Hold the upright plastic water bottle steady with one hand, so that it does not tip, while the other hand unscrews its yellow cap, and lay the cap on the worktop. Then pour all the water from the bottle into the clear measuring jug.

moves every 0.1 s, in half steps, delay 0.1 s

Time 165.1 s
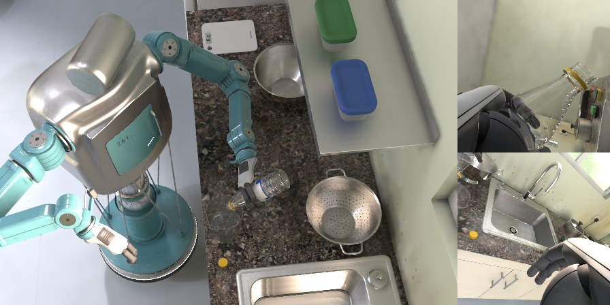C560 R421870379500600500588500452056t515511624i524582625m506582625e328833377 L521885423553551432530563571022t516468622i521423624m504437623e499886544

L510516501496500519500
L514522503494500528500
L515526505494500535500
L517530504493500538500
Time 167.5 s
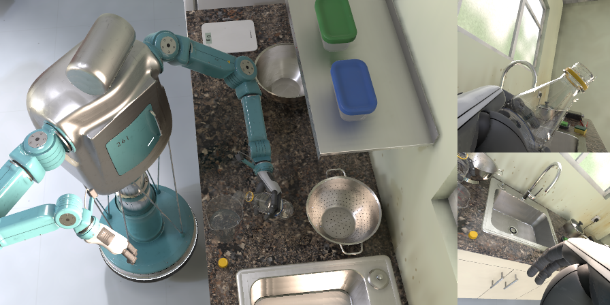C560 R421870379500600500588500452056t515511624i524582625m506582625e328833377 L522903423464538415426543551022t516468622i521423624m504437623e506877543

L519506526491488527500
L527506542490480521500
L534504557488472515500
L538504566490466511500
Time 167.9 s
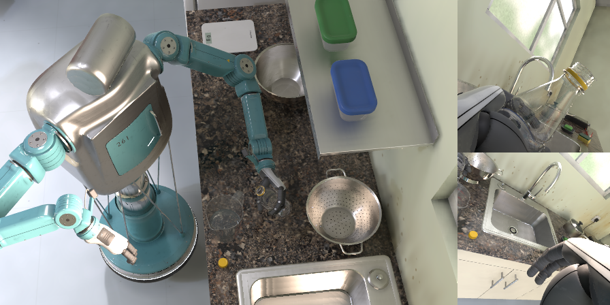C560 R421870379500600500588500452056t515511624i524582625m506582625e328833377 L526904428465525410414529542022t516468622i521423624m504437623e504879546

L539504572491462508500e441546552
L539504572490462506500e448534545
L541504571490462506500e456524538
L543504570490462506500
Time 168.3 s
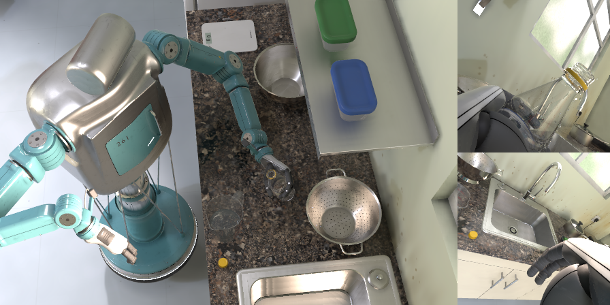C560 R421870379500600500588500452056t515511624i524582625m506582625e328833377 L535904443488516402405525516022t516468622i521423624m504437623e492888557

L543502570488462508500
L540504569488462508500
L539504568490462506500
L539502568490462506500
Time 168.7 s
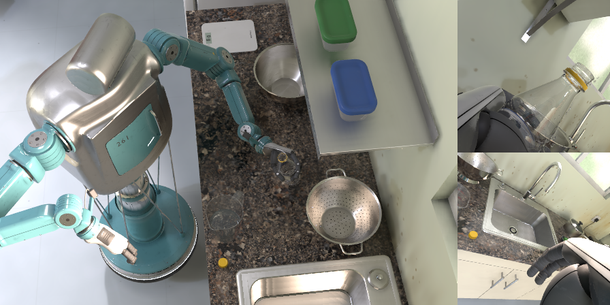C560 R421870379500600500588500452056t515511624i524582625m506582625e328833377 L545905458514509401403520488022t516468622i521423624m504437623e485891564

L542502568488462508500
L542502568488462508500
L540502567490462506500e488506503
L540502567490462506500
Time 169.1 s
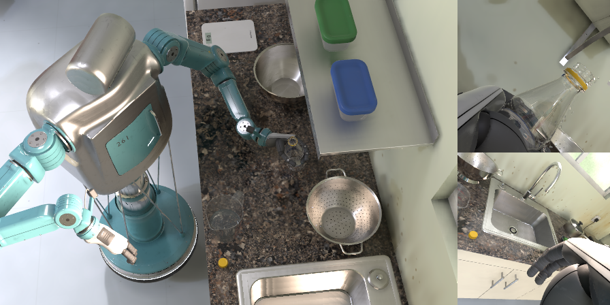C560 R421870379500600500588500452056t515511624i524582625m506582625e328833377 L555905473540503409409513460022t516468622i521423624m504437623e481892567

L542502566490462506500
L542502566491462508500
L542502566489462509500
L540504562490464506500
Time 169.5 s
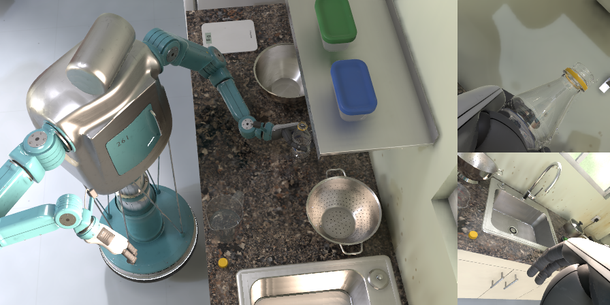C560 R421870379500600500588500452056t515511624i524582625m506582625e328833377 L564905488564500423423505436022t516468622i521423624m504437623e478894567

L535510554492468505500
L527514542493474504500
L517518527495484503500
L509520513498492501500
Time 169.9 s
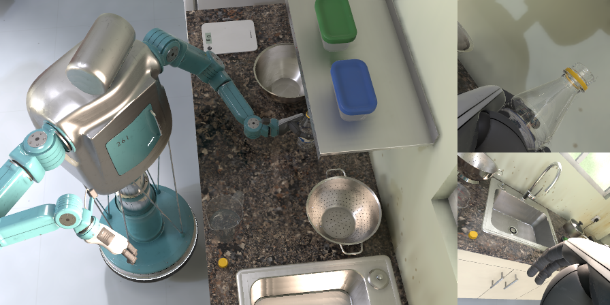C560 R421870379500600500588500452056t515511624i524582625m506582625e328833377 L572907500580498439439497420022t516468622i521423624m504437623e477896563

L503516505500496500500
L500510500e505500497
hold
hold
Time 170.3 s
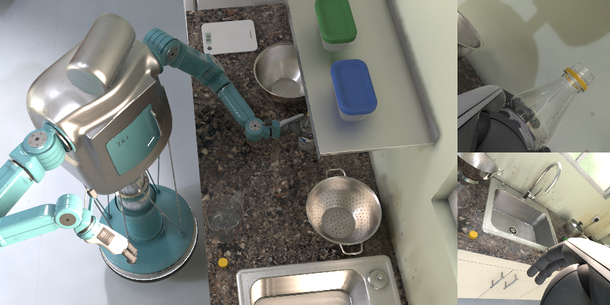C560 R421870379500600500588500452056t515511624i524582625m506582625e328833377 L573911502582498443443496418022t516468622i521423624m504437623e477897562

L500500500
hold
hold
hold
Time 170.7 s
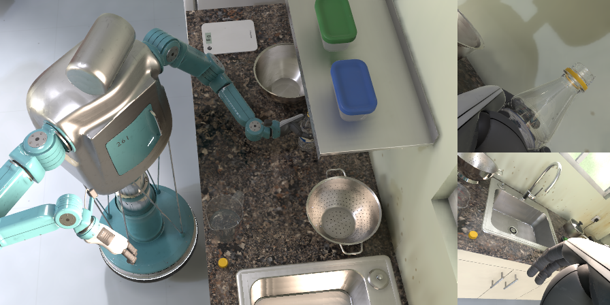C560 R421870379500600500588500452056t515511624i524582625m506582625e328833377 L573911502582498443443496418022t516468622i521423624m504437623e477897562

hold
hold
Lt501485496
Lt500494499i500502500m500502500
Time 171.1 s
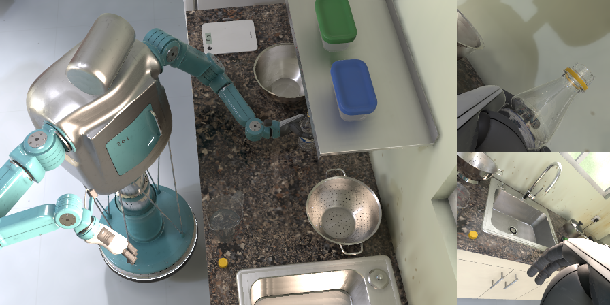C560 R421870379500600500588500452056t515511624i524582625m506582625e328833377 L573911502582498443442496418022t516468622i521423624m504437623e477897562

Lt500501500i500499500m500499500
Lm500499500
Lt500500499i500498500m500498500
Lt500499500i500498500m500498500
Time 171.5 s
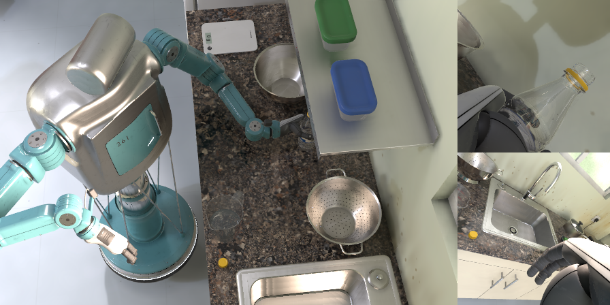C560 R421870379500600500588500452056t515511624i524582625m506582625e328833377 L573911502582498442442496418028t516472623i521422624m504436623e477897562

Lt500502500i500496500m500495500
Lt500514501i500489501m500483501
Lt499524501i500482501m500477501
Lt499531500i500477499m500476501
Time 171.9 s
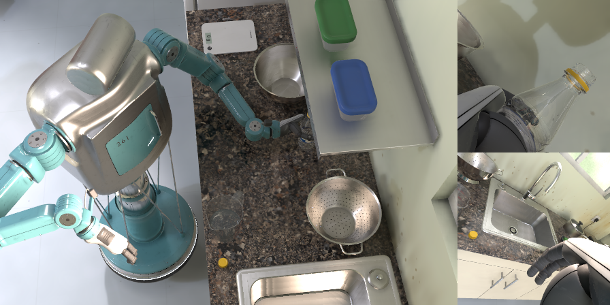C560 R421870379500600500588500452056t515511624i524582625m506582625e328833377 L573911502582498442442496418039t516477623i521416624m504429624e477897562

Lt500523500i500486499m500481500
Lt500516499i500493499m500483500
Lt500509499m500488500
hold
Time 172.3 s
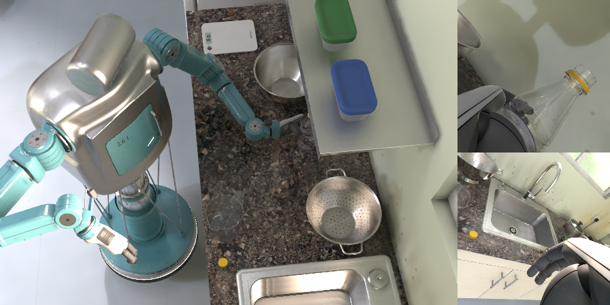C560 R421870379500600500588500452056t515511624i524582625m506582625e328833377 L573911502582498442442496418095t515508624i521394624m504401625e477897562

hold
hold
hold
hold
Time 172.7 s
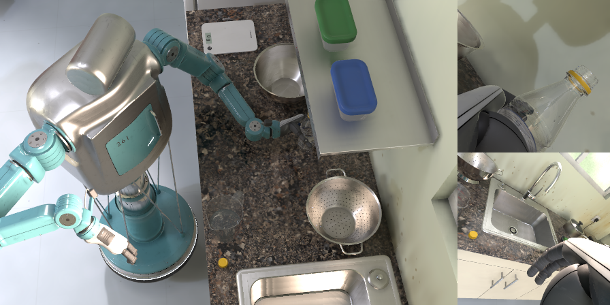C560 R421870379500600500588500452056t515511624i524582625m506582625e328833377 L573911502582498442442496418096t515513623i521394624m504394625e477897562

hold
L497500502
L490498506
L483494514
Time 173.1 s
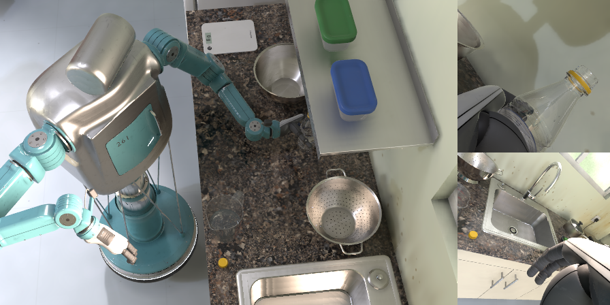C560 R421870379500600500588500452056t515511624i524582625m506582625e328833377 L573911502582498442442496418096t515513623i521394624m504394625e477897562

L474490519
L466480524
L459470529
L457456533
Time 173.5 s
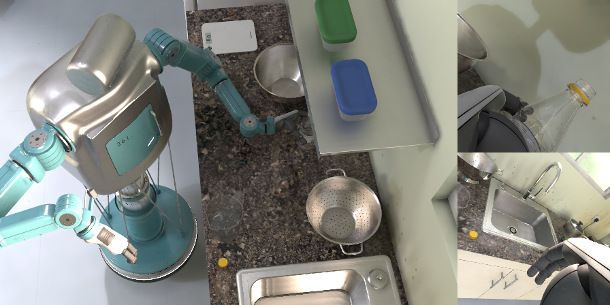C560 R421870379500600500588500452056t515511624i524582625m506582625e328833377 L568908505582499442442496418096t515513623i521394624m504394625e474896568

L456444531
L456434531e491464556
L457428530e494458554
L460422530e495454551
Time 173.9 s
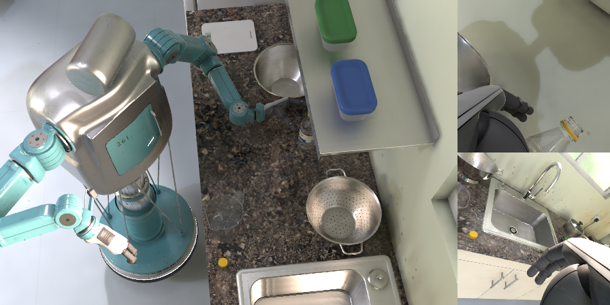C560 R421870379500600500588500452056t515511624i524582625m506582625e328833377 L558897512582499442442496418096t515513623i521394624m504394625e471890580

L462418529e497454547
L466424524e497458540
L471436518e498464530
L480454513
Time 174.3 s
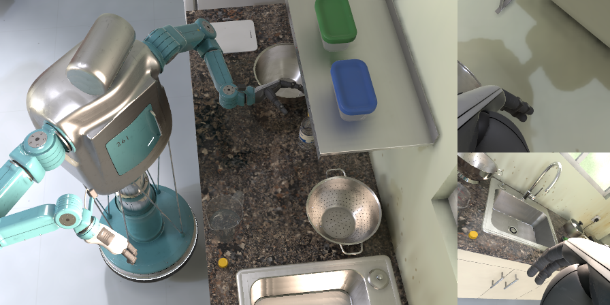C560 R421870379500600500588500452056t515511624i524582625m506582625e328833377 L550881518582499442442496418096t515513623i521394624m504394625e470880590

L488472510
L494486506
hold
hold
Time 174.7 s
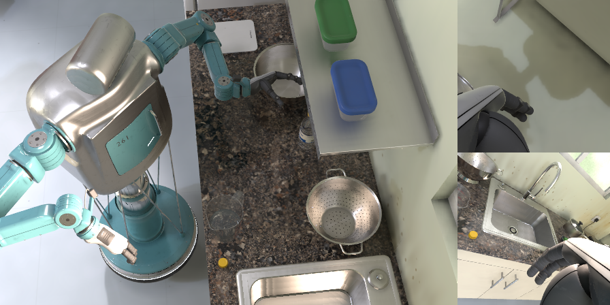C560 R421870379500600500588500452056t515511624i524582625m506582625e328833377 L547874520582499442442496418096t515513623i521394624m504394625e469876593

hold
hold
hold
hold
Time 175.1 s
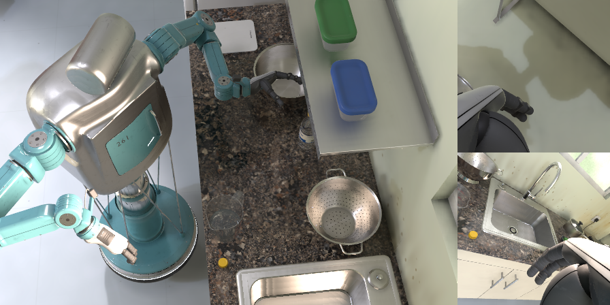C560 R421870379500600500588500452056t515511624i524582625m506582625e328833377 L547874520582498442442496418096t515513623i521394624m504394625e469876593

hold
hold
hold
hold
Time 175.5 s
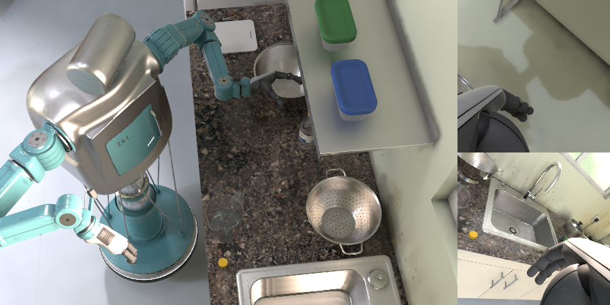C560 R421870379500600500588500452056t515511624i524582625m506582625e328833377 L547874520582498442442496418096t515513623i521394624m504394625e469876593

hold
hold
hold
hold
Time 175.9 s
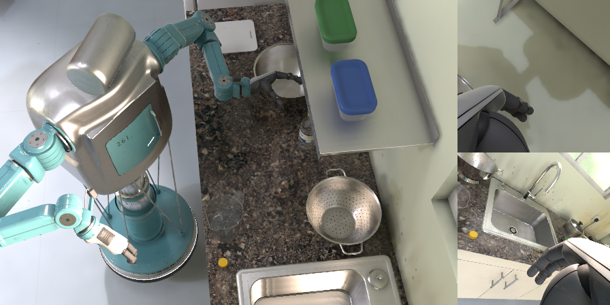C560 R421870379500600500588500452056t515511624i524582625m506582625e328833377 L547874520582498442442496418096t515513623i521394624m504394625e469876593

hold
hold
hold
hold
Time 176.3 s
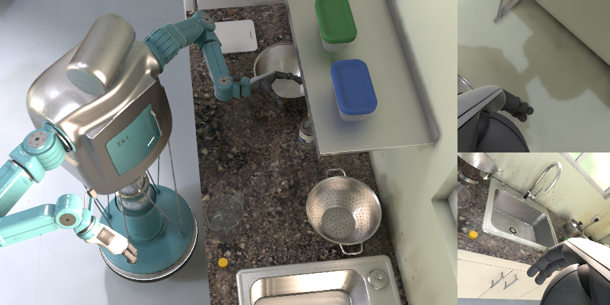C560 R421870379500600500588500452056t515511624i524582625m506582625e328833377 L547874520582498442442496418096t515513623i521394624m504394625e469876593

done
